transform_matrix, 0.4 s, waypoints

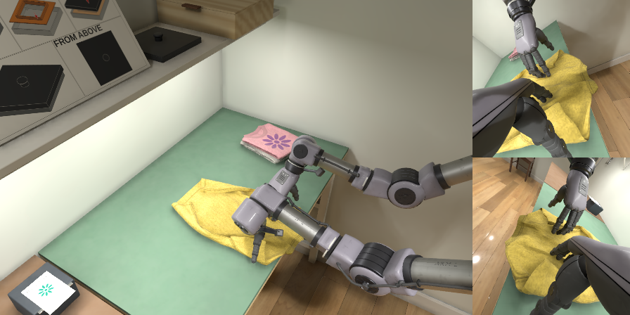R 621 -98 27, -4 -11 -99, 34 93 -11, 96, tips 15 -12 123, 26 106 124, 5 106 125, -16 106 122, -39 100 104. L 620 94 27, -4 10 -99, -34 93 11, 96, tips 15 12 122, 26 -105 124, 5 -106 126, -16 -107 122, -39 -99 105. Base. Camera 290 764 938, 41 -68 -61, -85 -52 1
right matrix: -0.940 0.339 -0.039 0.621 0.341 0.934 -0.105 -0.098 0.001 -0.112 -0.994 0.027; gripper: 0.096; thumb: 0.015 -0.012 0.123; index: 0.026 0.106 0.124; middle: 0.005 0.106 0.125; ring: -0.016 0.106 0.122; little: -0.039 0.100 0.104
left matrix: -0.940 -0.339 -0.041 0.620 -0.342 0.934 0.103 0.094 0.003 0.111 -0.994 0.027; gripper: 0.096; thumb: 0.015 0.012 0.122; index: 0.026 -0.105 0.124; middle: 0.005 -0.106 0.126; ring: -0.016 -0.107 0.122; little: -0.039 -0.099 0.105
base: 0.000 0.000 0.000

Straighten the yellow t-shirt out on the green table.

right matrix: -0.940 0.335 -0.064 0.621 0.341 0.923 -0.178 -0.115 -0.001 -0.189 -0.982 0.032; thumb: 0.016 -0.013 0.123; index: 0.026 0.105 0.124; ring: -0.016 0.105 0.122; little: -0.040 0.102 0.103
left matrix: -0.940 -0.335 -0.067 0.620 -0.342 0.922 0.182 0.112 0.001 0.194 -0.981 0.031; thumb: 0.015 0.013 0.124; index: 0.026 -0.105 0.125; middle: 0.005 -0.107 0.126; little: -0.040 -0.102 0.103
